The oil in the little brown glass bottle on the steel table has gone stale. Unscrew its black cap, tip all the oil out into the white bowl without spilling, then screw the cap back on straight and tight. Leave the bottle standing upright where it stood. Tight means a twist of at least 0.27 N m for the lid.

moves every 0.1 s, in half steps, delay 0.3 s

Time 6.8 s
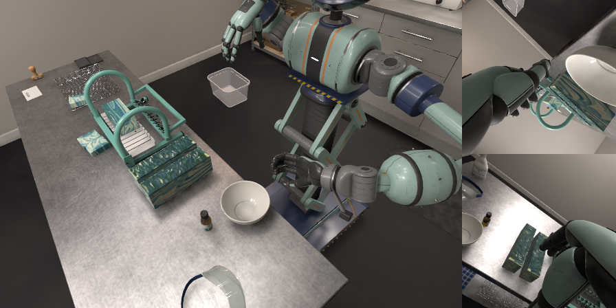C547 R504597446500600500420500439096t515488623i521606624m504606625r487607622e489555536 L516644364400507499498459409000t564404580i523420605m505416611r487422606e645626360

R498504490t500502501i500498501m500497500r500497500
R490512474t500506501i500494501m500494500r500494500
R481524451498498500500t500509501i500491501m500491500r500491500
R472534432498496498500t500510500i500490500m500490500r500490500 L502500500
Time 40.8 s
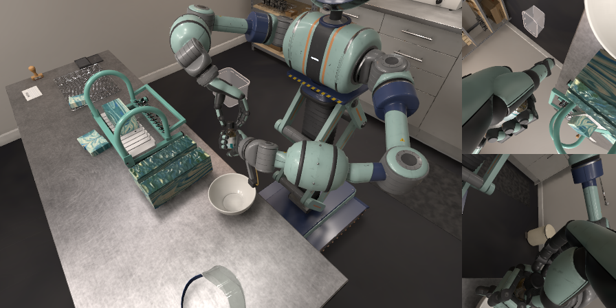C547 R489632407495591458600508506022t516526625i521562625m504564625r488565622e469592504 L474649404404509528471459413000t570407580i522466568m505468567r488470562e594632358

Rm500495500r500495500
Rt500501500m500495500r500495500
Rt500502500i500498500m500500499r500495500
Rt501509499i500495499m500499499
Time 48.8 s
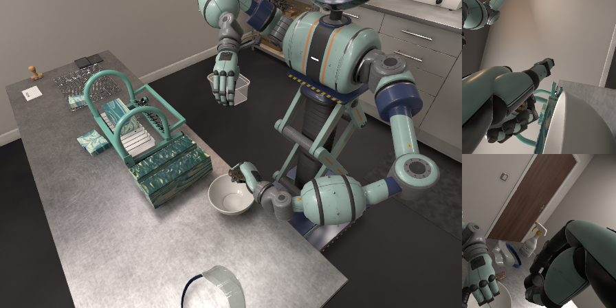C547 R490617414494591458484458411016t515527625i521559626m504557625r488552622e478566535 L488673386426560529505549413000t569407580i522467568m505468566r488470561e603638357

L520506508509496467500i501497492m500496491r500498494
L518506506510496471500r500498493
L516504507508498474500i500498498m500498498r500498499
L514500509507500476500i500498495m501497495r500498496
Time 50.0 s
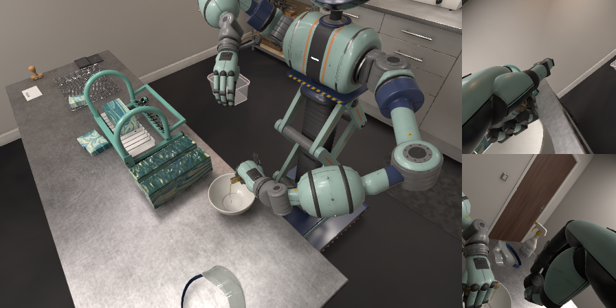C547 R490617414494591458484458411016t516527625i520560626m504556625r488552622e478566535 L498677391472587541543550425000t569406580i522467568m505468567r488470562e600626356

L509492504510500481500
L508490506510500479500
L508490506512500479500
L507490505514500478500
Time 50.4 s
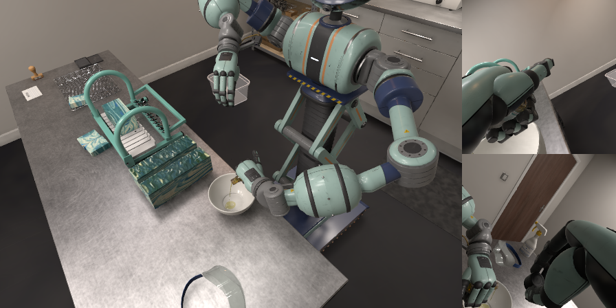C547 R490617414494591458484458411016t515527625i520560626m504557626r488552622e479567535 L500676391485586548551549429000t569406580i522467568m505468567r488470562e597623357

L507488505514502478500
L505486505514502478500
L505484503513500477500
L505484503513500477500
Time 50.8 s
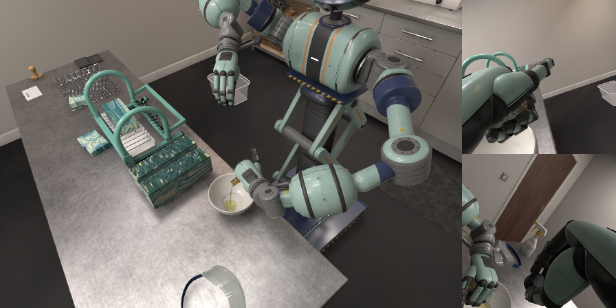C547 R490617414494591458484458411016t515527625i520560626m504557626r488552622e479566535 L502674392499583556558546433000t569406580i522467568m505468567r488470562e593622357

L505486503514500478500
L505486503514500478500
L503486503513502477500
L500486502512502479500
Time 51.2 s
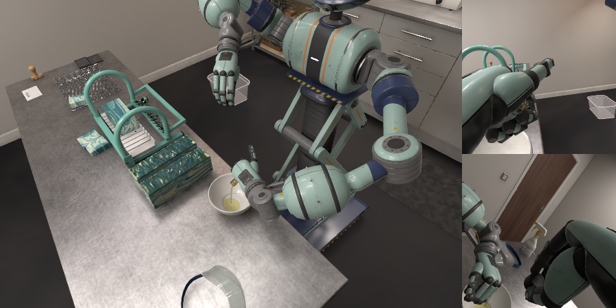C547 R490617414494591458484458411016t515527625i520560626m504557626r488552622e479566535 L503671393515574566567541438000t569406580i522467568m505468567r488470562e588622359

L500488502509500484500
L502490502507500486500
L502492502506500488500
L505496503
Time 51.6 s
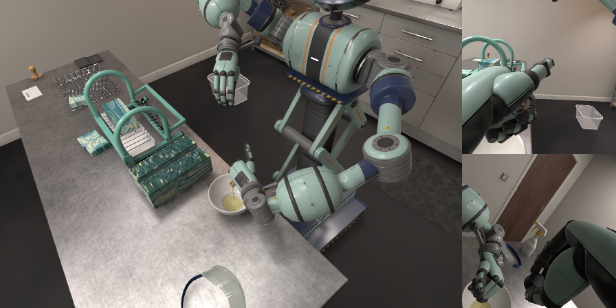C547 R490617414494591458484458411016t515527625i520560626m504557626r488552622e479566535 L503668393525565571572536441000t569406580i522467568m505468567r488470562e584622360

L505498503502500500500
hold
hold
hold
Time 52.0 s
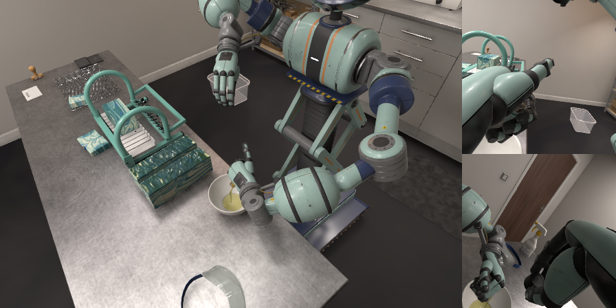C547 R490617414494591458484458411016t515527625i520560626m504557626r488552622e479566535 L503667393529561574574534442000t569406580i522467568m505468567r488470562e583622361

hold
hold
hold
hold
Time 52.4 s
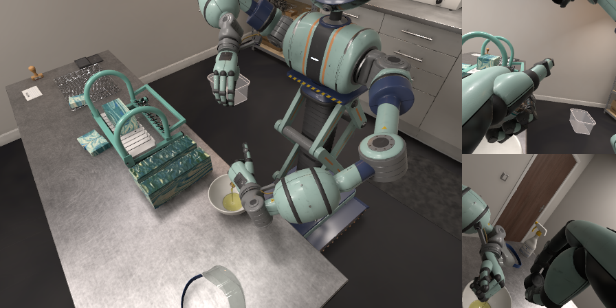C547 R490617414494591458484458411016t515527625i520560626m504557626r488552622e479566535 L503667393529560574574534443000t569406580i522467568m505468567r488470562e583622361

hold
Rt500515496i500490496m501496498
hold
hold
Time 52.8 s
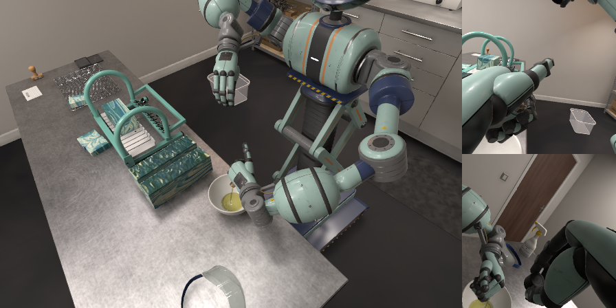C547 R490617414494591458484458411016t515527625i520560626m504557626r488552622e479566535 L503667393529561574574534443000t569406580i522467568m505468567r488470562e583622361

hold
hold
hold
hold
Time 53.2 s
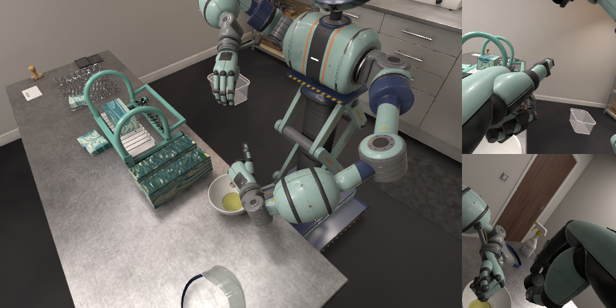C547 R490617414494591458484458411016t514528625i521560625m504557626r488552622e479566535 L503667393529561574574534443000t569406580i522467568m505468567r488470562e583622361

hold
hold
hold
hold
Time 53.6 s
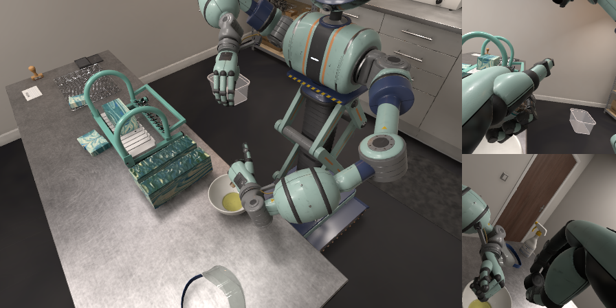C547 R490617414494591458484458411016t514528625i521560625m504557626r488552622e479566535 L503667393529561574574534443000t569406580i522467568m505468567r488470562e583622361

hold
Rt502515496i499490497
hold
hold
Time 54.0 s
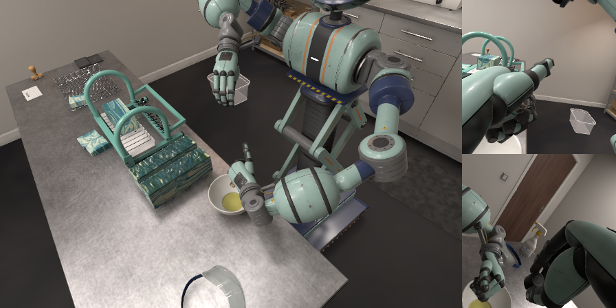C547 R490617414494591458484458411016t514528625i521560625m504557626r488552622e479566535 L503667393529561574574534443000t569406580i522467568m505468567r488470562e583622361

hold
hold
hold
hold
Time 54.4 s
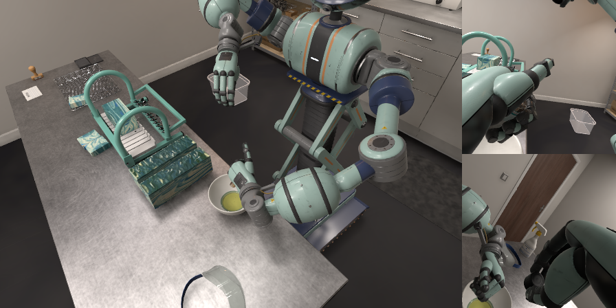C547 R490617414494591458484458411016t514528625i521560626m504557626r488552622e479566535 L503667393529561574574534443000t569406580i522467568m505468567r488470562e583622361

hold
hold
hold
hold
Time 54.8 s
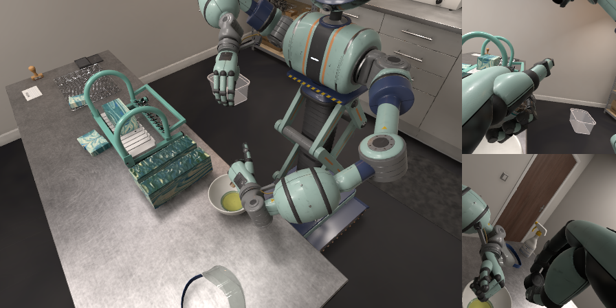C547 R490617414494591458484458411016t514528625i521560626m504557626r488552622e479566535 L503667393529561574574534443000t569406580i522467568m505468567r488470562e583622361

hold
hold
hold
Rt503515496
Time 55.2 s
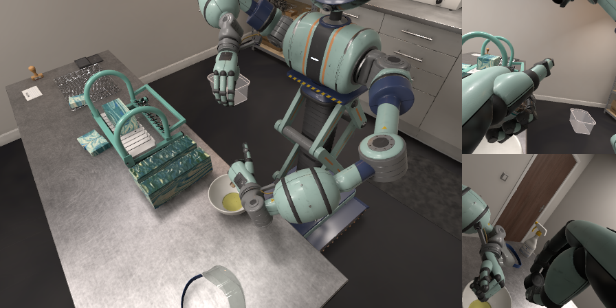C547 R490617414494591458484458411016t514528625i521560626m504557626r488552622e479566535 L503667393529561574574534443000t569406580i522467568m505468567r488470562e583622361

hold
hold
hold
hold
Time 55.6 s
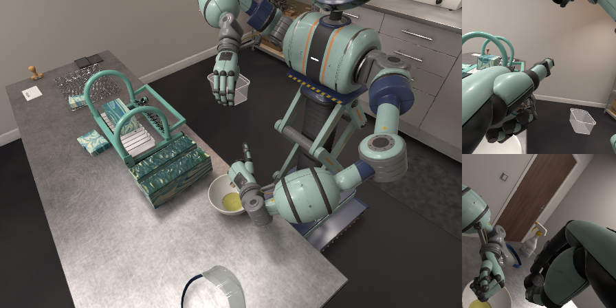C547 R490617414494591458484458411016t515528625i521560626m504557626r488552622e479566535 L503667393529561574574534443000t569406580i522467568m505468567r488470562e583622361

hold
hold
hold
hold
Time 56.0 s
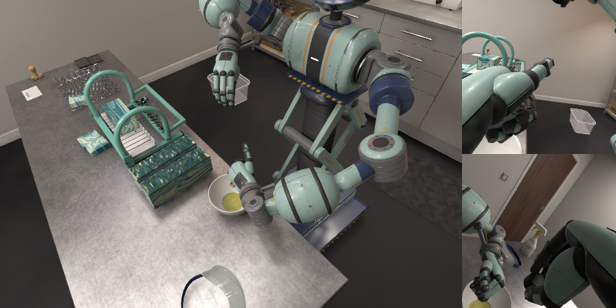C547 R490617414494591458484458411016t516528625i521560626m504557626r488552622e479566535 L503667393529561574574534443000t569406580i522467568m505468567r488470562e583622361

hold
hold
hold
hold
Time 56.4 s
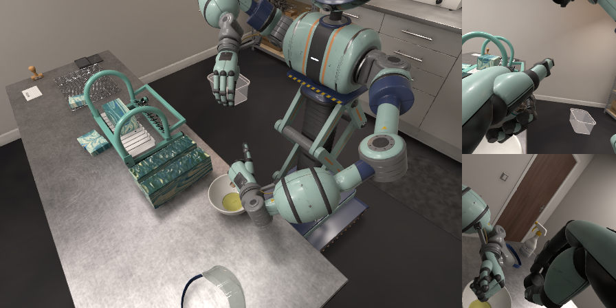C547 R490617414494591458484458411016t516528625i521560626m504557626r488552622e479566535 L503667393529561574574534443000t569406580i522467568m505468567r488470562e583622361

hold
Rt500515496
hold
hold
